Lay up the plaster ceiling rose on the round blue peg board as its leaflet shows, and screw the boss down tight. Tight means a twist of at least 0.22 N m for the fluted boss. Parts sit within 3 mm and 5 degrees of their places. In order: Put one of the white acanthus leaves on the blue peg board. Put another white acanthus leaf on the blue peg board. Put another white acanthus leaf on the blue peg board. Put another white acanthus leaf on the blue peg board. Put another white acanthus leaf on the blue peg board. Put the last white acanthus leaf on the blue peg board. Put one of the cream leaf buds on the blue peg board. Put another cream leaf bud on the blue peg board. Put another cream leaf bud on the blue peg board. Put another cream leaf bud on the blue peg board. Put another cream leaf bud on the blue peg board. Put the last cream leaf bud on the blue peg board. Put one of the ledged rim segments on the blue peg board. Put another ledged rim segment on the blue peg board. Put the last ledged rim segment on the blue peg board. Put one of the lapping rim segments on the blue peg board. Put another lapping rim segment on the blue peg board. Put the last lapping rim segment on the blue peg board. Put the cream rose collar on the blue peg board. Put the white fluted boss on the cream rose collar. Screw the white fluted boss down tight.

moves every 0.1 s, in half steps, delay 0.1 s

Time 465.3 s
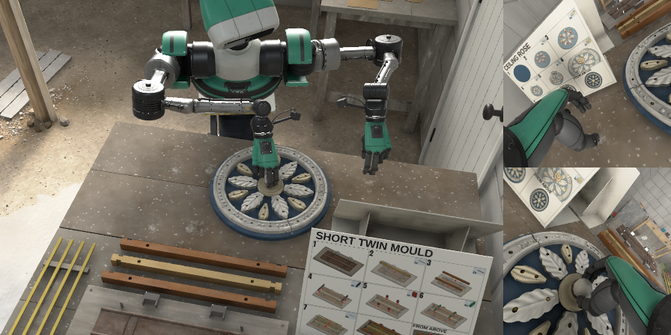C548 R517815525502600500503500400030t516524624i524569625m506568625r490542556l478541551e427761550 L590804531500600500495500600049t515486625i524421625m506421625r490460566l479460559e618774633

R502502501500614503500e608492510
R504502501499614502500e603504514
R504502501499614502500
R503502500499612502500t502518495i499492498m499491497e588514521
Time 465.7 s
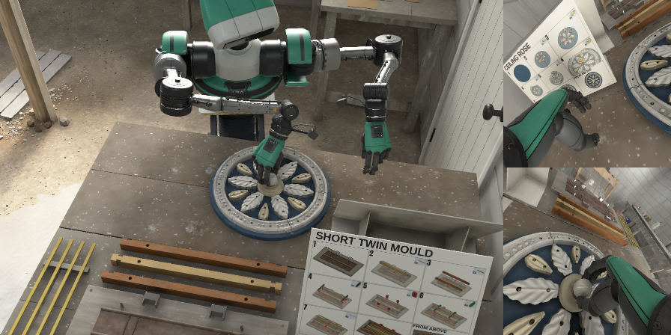C548 R517815525502600500432501427030t515523624i524569625m506567625r490542556l478542551e447758552 L590804531500600500495500600049t515486625i524421625m506421625r490460566l479460559e618774633

R503502500502602501500t501508499i499497500m500496499e580490530
R503500500500588500500t501500500i500501500m501500500e568478531
R503500500500560500500t501499500i500501500m501501500
Rt501498500i500501500m500501500e524494512
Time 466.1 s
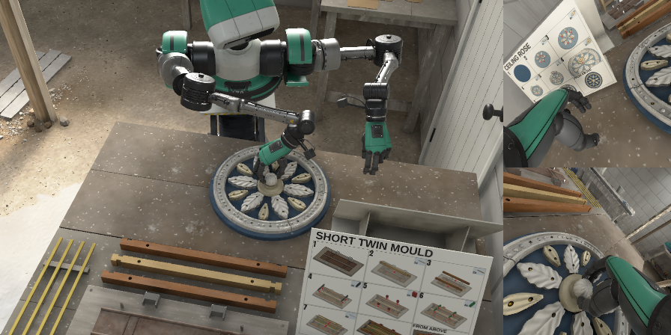C548 R518815525501600499401501484032t514522624i524570625m507569625r490542556l478542551e463758556 L590804531500600500495500600049t515486625i524421625m506421625r490460566l479460559e618774633

Rt501498500i500502500m500501500
Rt501496500i500504500m500503500
Rt501494500i500507500m500509499r500500503l501498504
Rt500495500i500505500m500510499r500499504l500499503
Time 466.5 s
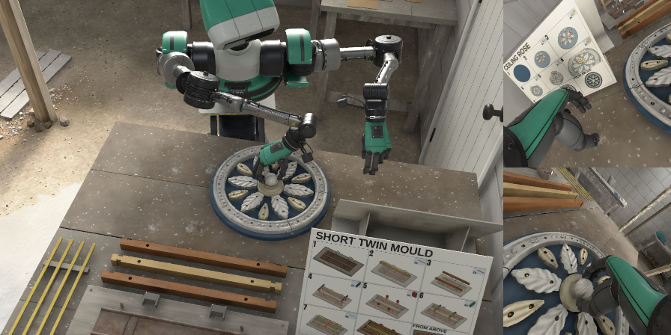C548 R518816525501600499400501490039t515519624i524574625m507572626r490542556l478542551e465757558 L590804531500600500495500600049t515486625i524421625m506421625r490460566l479460559e618774633

Ri500503500m500505500r500498507l501498506
R498500499500494500500l500500503
R499500502500472500500r500501503l500500503e482510487
R499498502500446500500m500499500r500500502l500500502e462516478
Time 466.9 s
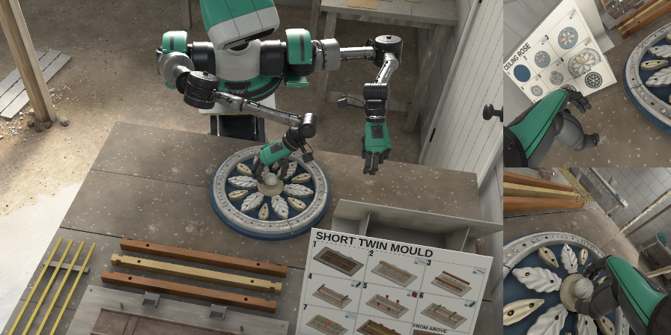C548 R518816525501600500401501487048t515515624i524578625m507579625r490540563l478540557e465757558 L590804531500600500495500600049t515486625i524421625m506421625r490460566l479460559e618774633

R499498502500418500500r500500502l501499502e443510474
R498500499498400499500l501500501
R500498500498390499500l501500501e417492478
R499498502500390500500
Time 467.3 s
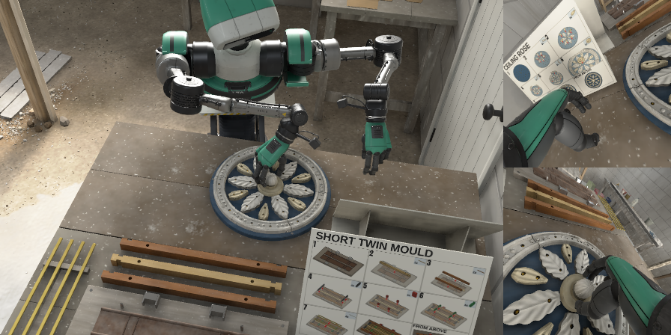C548 R518816525501600500425501434048t515515624i524578625m507579625r490541565l479539559e455758553 L590804531499600500495500600049t515486625i524421625m506421625r490460566l479460559e618774633

R499498502500390500500r500499501
R499498502498390499500
R499500502498388499500
R499500502500388500500
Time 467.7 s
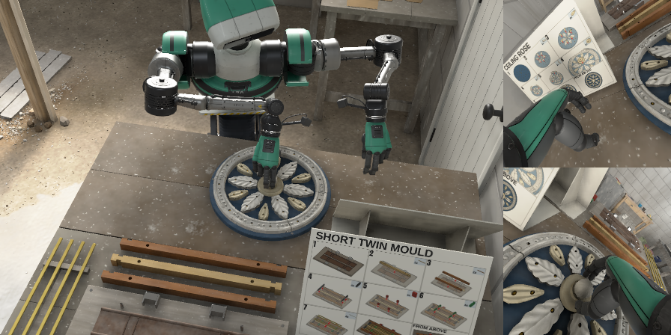C548 R518815525501600499492499400048t515515624i524578625m507579625r490540566l479539559e436757551 L590804531499600500495500600049t515486625i524421625m506421625r490460566l479460559e618774633

R498500499500390500500e403526505
R498498499501390498500
R498500499501394498500e433532508
R500500497501398498500
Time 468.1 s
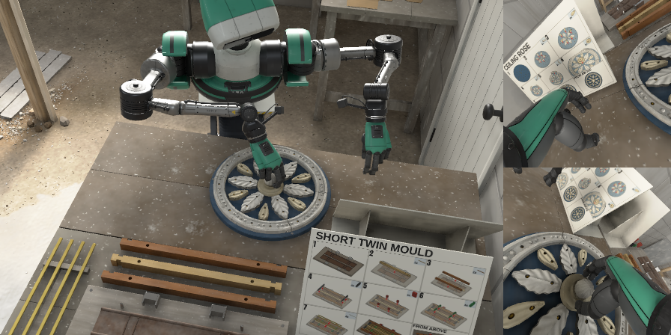C548 R517815525500600499571499429048t515515624i524578625m507579625r490540566l479539559e415763552 L590804531499600500495500600049t515486625i524421625m506421625r490460566l479460559e618774633

R500500497501402498500
R501498496501402498500
R501500496501400498500
R501500498503396500500t500501500e542546486
